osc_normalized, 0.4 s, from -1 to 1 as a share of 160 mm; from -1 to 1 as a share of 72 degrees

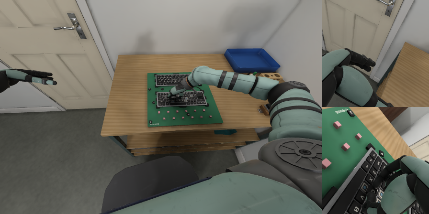R 472 -206 846, 4 0 -100, 24 97 1, 5, tips 14 26 90, 16 50 92, 5 37 55. L 466 241 1101, 27 -78 -57, -79 -52 33, 81, tips 13 10 103, 18 -89 104, 3 -89 105. Camera 129 -19 1358, 51 -16 -84, -26 -97 3

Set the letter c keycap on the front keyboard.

[-0.025, 0.038, -0.054, -0.005, 0.019, 0.010, 1.00, 0.000, 0.000, 0.000, 0.000, 0.000, 0.000, 0.000, 0.000, 0.000, -0.004, 0.000, 0.002, 0.000, 0.000, 0.000, -1.00, 0.000, 0.000, 0.000, 0.000, 0.000, 0.000, 0.000, 0.000, 0.000]
